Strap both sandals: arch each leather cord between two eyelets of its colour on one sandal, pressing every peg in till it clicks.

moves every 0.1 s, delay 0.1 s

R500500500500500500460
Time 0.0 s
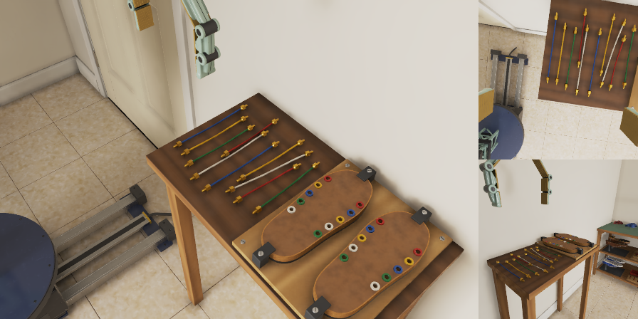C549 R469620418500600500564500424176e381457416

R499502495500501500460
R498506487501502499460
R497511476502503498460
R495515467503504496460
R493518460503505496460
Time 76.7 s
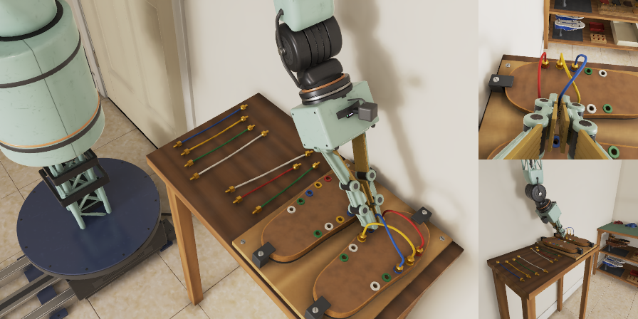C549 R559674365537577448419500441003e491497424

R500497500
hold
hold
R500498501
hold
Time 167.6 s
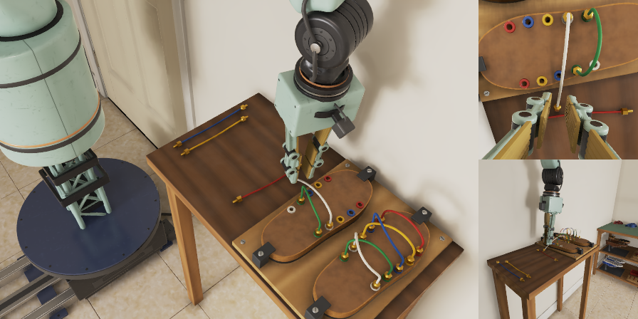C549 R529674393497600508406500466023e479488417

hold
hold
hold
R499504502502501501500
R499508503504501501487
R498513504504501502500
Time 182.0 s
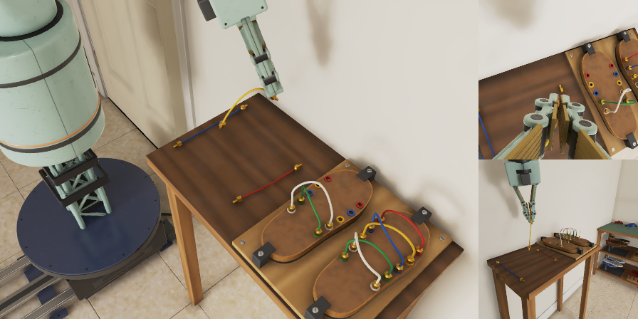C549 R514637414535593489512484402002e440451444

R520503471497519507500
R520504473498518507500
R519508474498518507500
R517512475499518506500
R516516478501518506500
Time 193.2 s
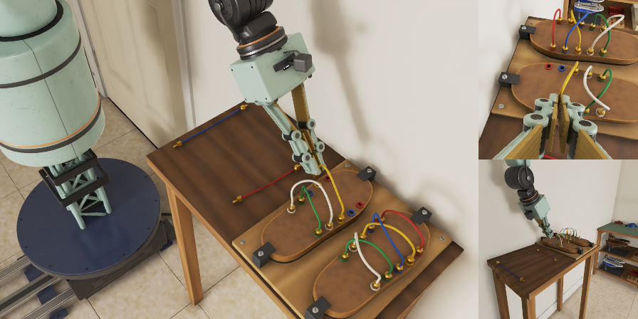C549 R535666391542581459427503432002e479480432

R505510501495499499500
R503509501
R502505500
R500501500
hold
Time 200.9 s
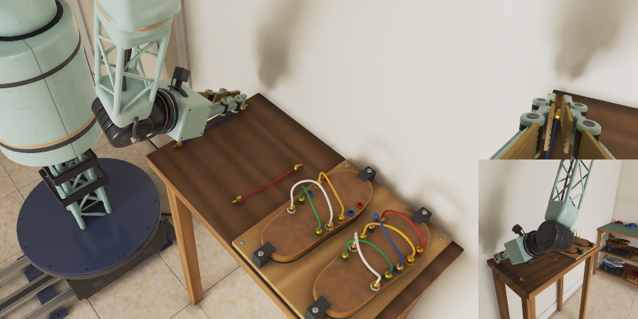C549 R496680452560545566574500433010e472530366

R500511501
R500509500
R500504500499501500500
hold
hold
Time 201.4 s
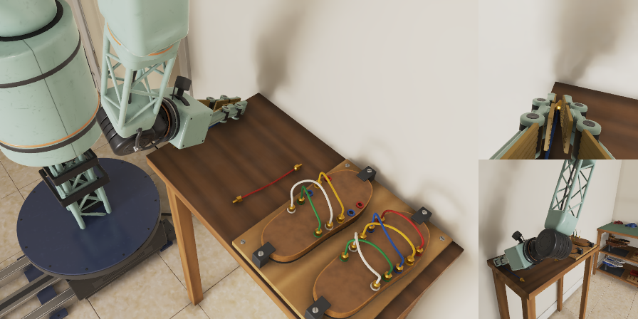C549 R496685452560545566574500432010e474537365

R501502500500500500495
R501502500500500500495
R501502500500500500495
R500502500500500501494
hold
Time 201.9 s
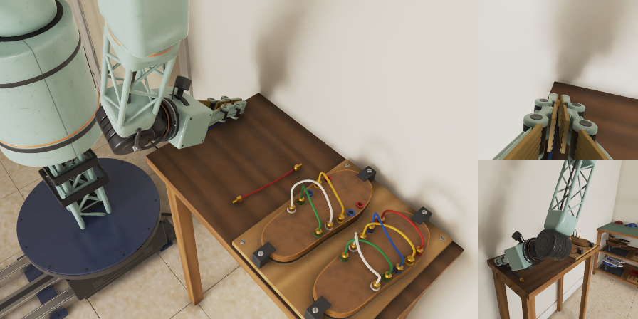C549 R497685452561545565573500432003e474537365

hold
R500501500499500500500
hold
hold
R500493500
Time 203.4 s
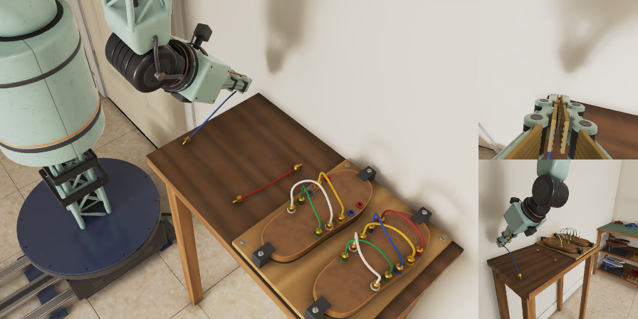C549 R500662448547566559574506433002e464488395

R506472493490504510500
R506471492490506510500
R507469491489508509500
R509469488488510508500
R510470486488513507500
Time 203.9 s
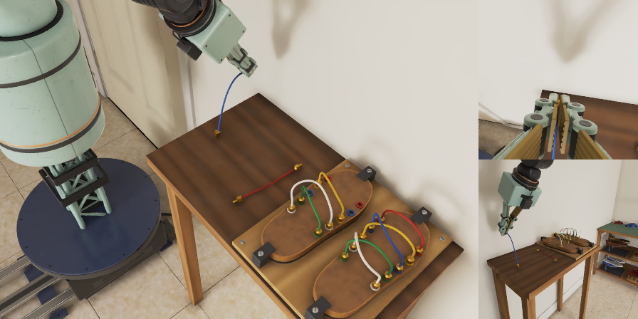C549 R503647444539582543566507426002e450463423

R510474484489515506500
R509479484490516503500
R509483484491517501500
R509486484491518500500
R509489482492519500500
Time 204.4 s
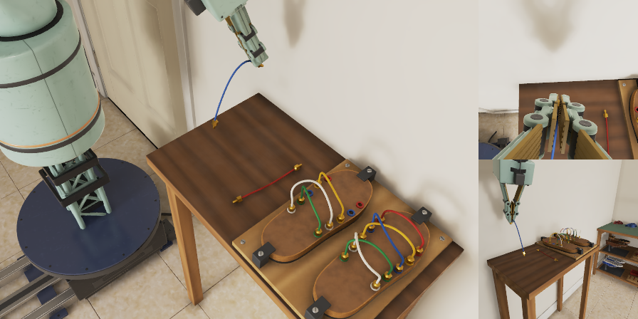C549 R507636437538590520548499412002e436449443

R510491481493519500500
R510494479494519501500
R511495479496519502500
R512496478497519503500
R513498477497519503500
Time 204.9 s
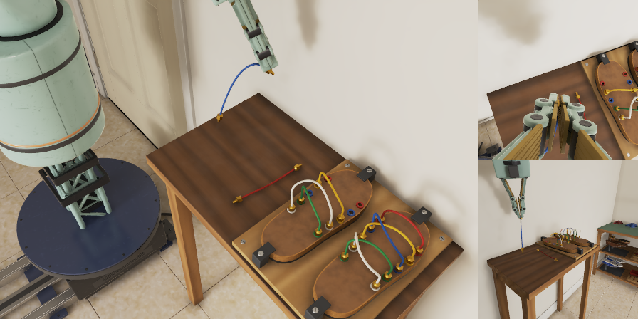C549 R512631426539592495513489401002e433446451

R515498477497519503500
R515499478498519503500
R515500479498520503500
R518500478498519502500
R513507481500519504500
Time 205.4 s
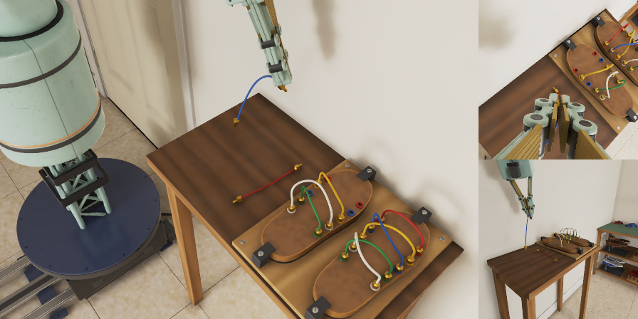C549 R519631415530593481480486403002e440449452

R514506481502519504500
R514508483503519503500
R513510485504518503500
R512511486506517503500
R512512487507517502500
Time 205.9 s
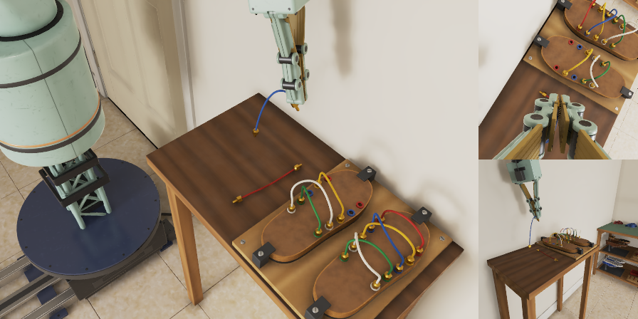C549 R525635407515596477449488415002e452455449

R511514488508517501500
R510513489509516501500
R510513488510516501500
R510512488510516501500
R510512488510516501500
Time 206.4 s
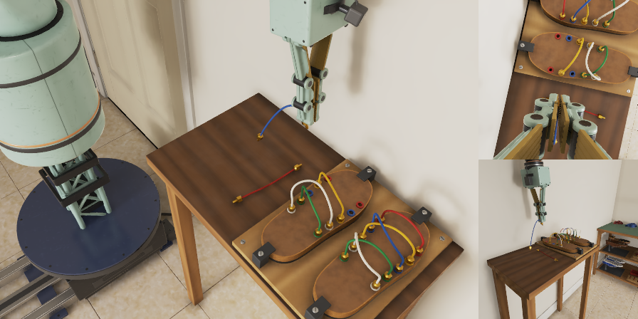C549 R531642400506599489426497433002e461464439

R510513487511515501500
R512515485512514502500
R516520479513512504500
R521525473514509506500
R523526470514505507500
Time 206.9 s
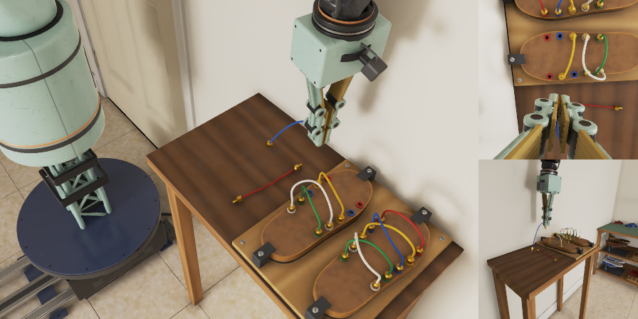C549 R537649393500600508411503455002e470476424

R523525469513502507500
R521523470511500506500
R520523471511499506500
R519521473510499506500
R517519475508500504500
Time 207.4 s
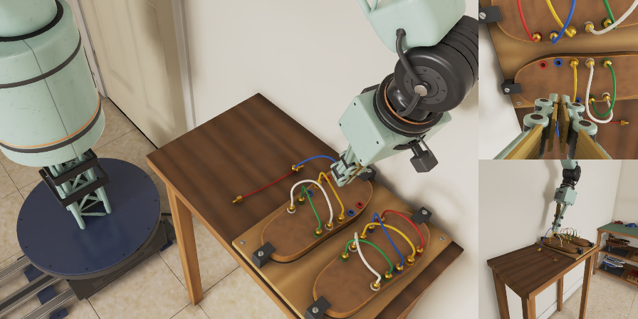C549 R548661377486594531409500459002e485505402

R514518479504500501500
R510515484501500499500
R507511490
R504506495
hold
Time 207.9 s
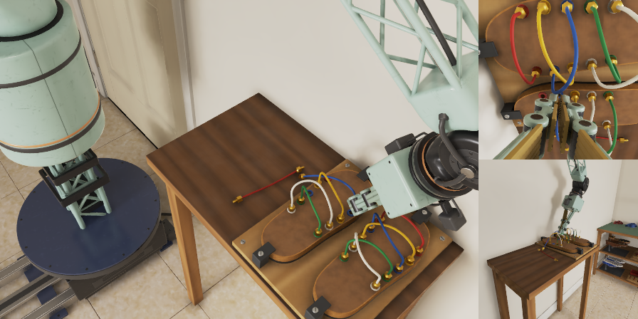C549 R554669368482590539409500458002e491525391

hold
hold
hold
R500502501500500501500
R499504501
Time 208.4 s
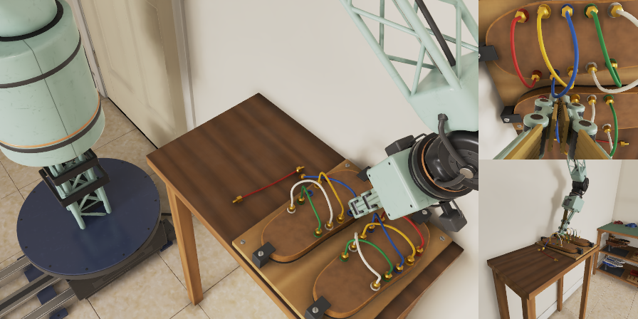C549 R555670367483591538409500458002e491524392

R499506500
R500505500
R500505500
R500505500
R500506500
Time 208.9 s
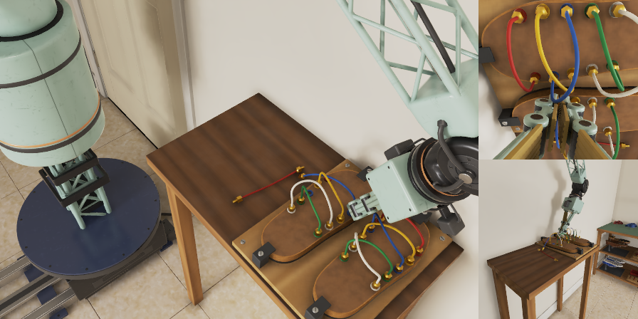C549 R554672367482591538409500458002e492526391

R500507500
R499509501
R499511501
R499513502
R499514503
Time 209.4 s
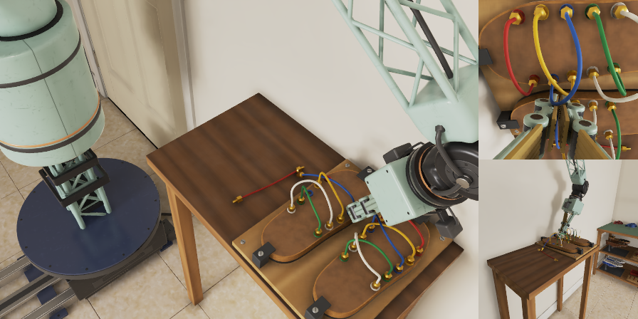C549 R554674367482591538409500458002e493528391

hold
hold
R499506501
R499500500
R500498500
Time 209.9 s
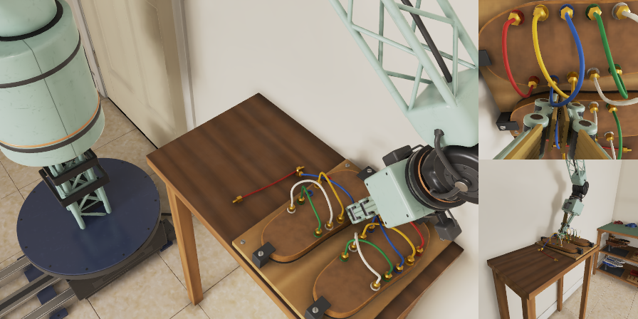C549 R555675367482590539409500458002e493528391

R500497500
hold
R500498500
hold
hold
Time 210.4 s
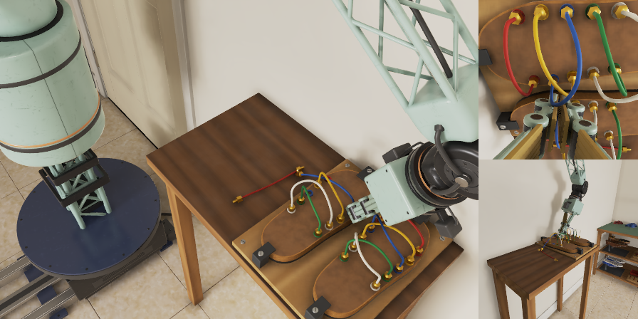C549 R554674367482591538409500458002e493527391

hold
hold
R500500500
R500501500501500500510
R500501500501500500507
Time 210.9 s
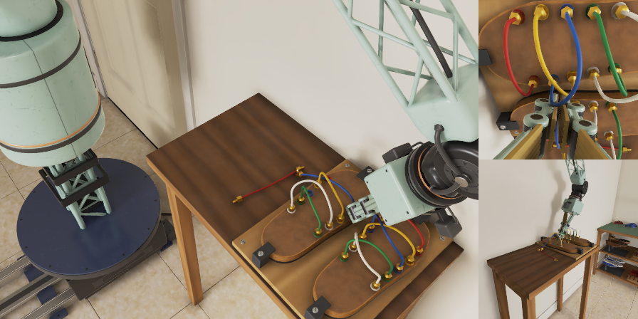C549 R555674367482591538409500458002e493527391

hold
hold
R500499499
R501493498
R501484497499500500514
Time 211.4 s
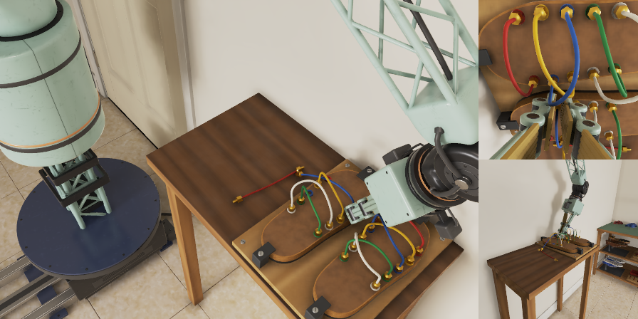C549 R554674367482591539409500458009e493528391

R498473501498499499500
R494465508497498498500
R489460516495497498500
R486459521494496498500
R481470530493494497500
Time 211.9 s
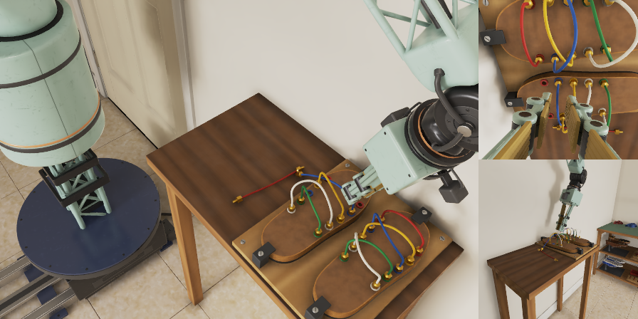C549 R552661370484593534410501456023e488513396

R477487535492493496500
R476510537492493497500
R477525533493495498500
R481534528495496498500
R483533524496496498500
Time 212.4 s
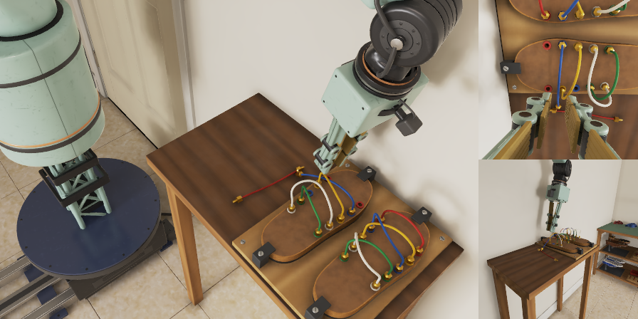C549 R541660388488598519415500447023e481492413

R487528520497497498500
R490526516498498499500
R493520510
R496515506
R498508503
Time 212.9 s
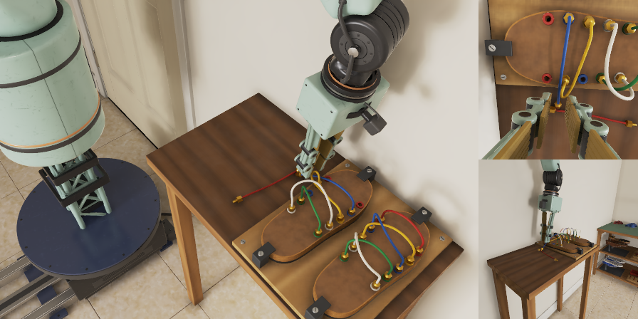C549 R535673396490599514417500444023e484492417

R500503501500500500500
hold
hold
R499506501500498500500
R497511502500496500487
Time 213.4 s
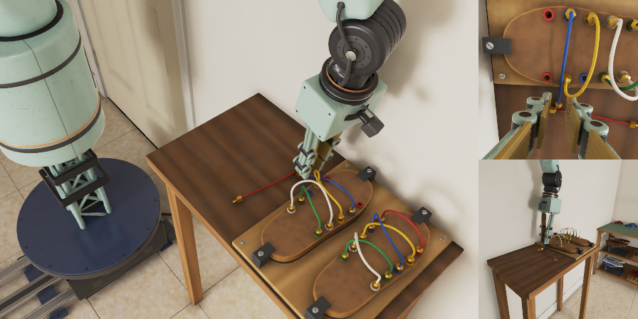C549 R535674397490599514417499443023e485493417

R497515503500495500500
R497515503500495500500
R498512502
R499509501
hold
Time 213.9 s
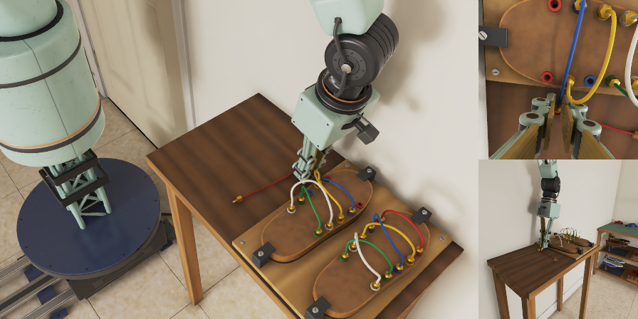C549 R534681398489598513422499438010e488497416

R500502500
hold
R500500500500500500490
hold
hold
hold
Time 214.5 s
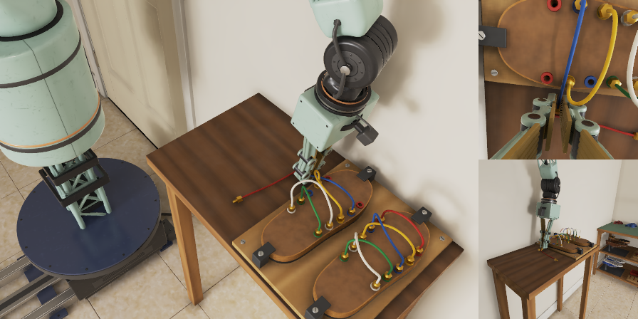C549 R534682398489599513422499438007e488498416

hold
hold
hold
hold
R501493499500500499500
R502486497499500498500
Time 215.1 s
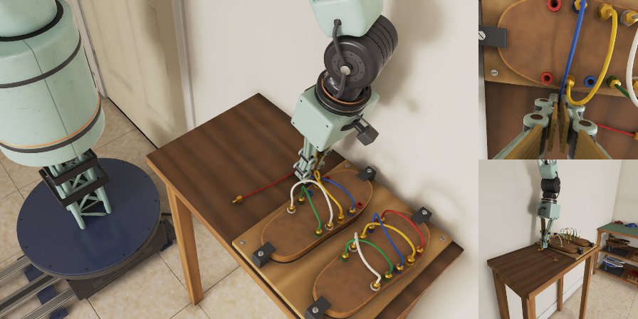C549 R534682398489599513422499438002e488498416

R501481497497499494500
R500483498495499491500
R499484499492498487500
R500485499490497486500
R499485500489497486500
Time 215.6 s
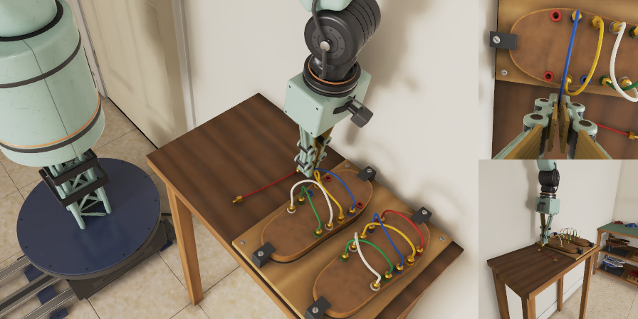C549 R534674397501600506423505436002e481488420

R499484499489497486500
R498485498488497486500
R498486497488496487500
R496489496487496488500
R493492493487497488500
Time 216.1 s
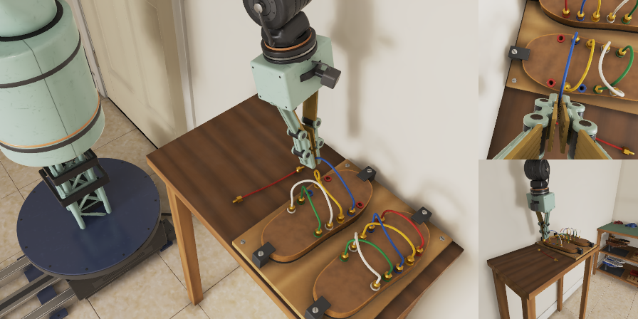C549 R533666396526596487429510431002e472476428

R491495489486498489500
R491498489485497490500
R492501488485497492500
R493504488486498493500
R499507486490499496500
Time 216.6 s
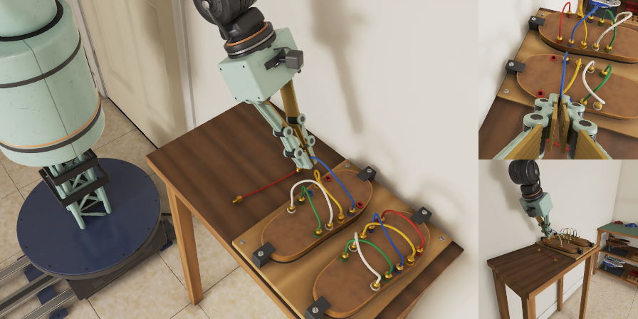C549 R530664392545583468435505424002e473477428

R504510485493500497500
R508511487
R508509491
R505504496
hold
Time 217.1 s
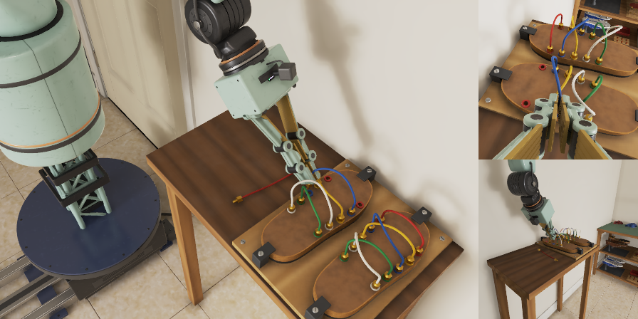C549 R531668385549577459436500423002e480485424

R501500500
hold
hold
hold
hold
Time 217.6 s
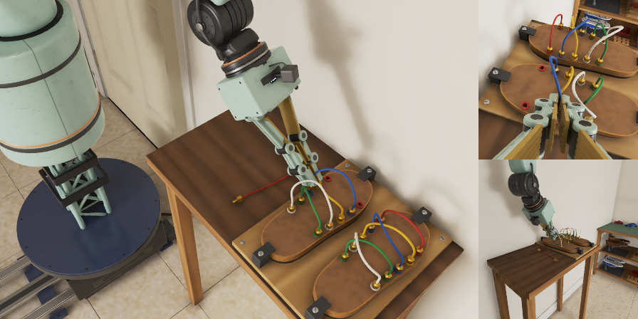C549 R532668385549577459436500423002e480485424

R500504500
R501507500
R501508500
R500507500
R500505500
R501506500
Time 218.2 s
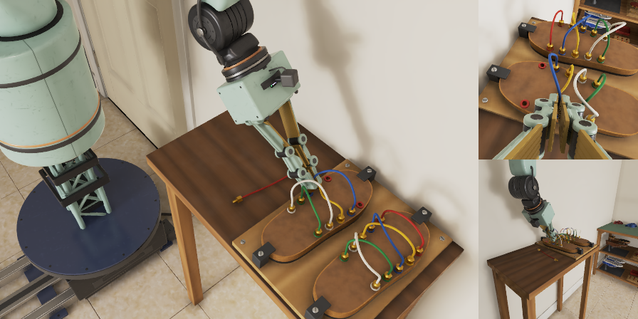C549 R532671385549577459436500423002e483488423

R500506501
R500508500
R500509500
R501512499
R502514498
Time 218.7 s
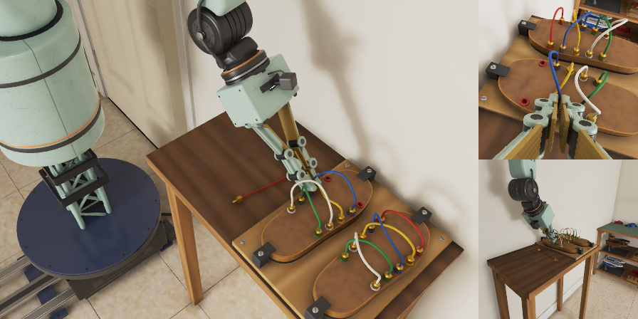C549 R532673385549577459436500423003e484490423

R503514498
hold
hold
R502507498
R501501499
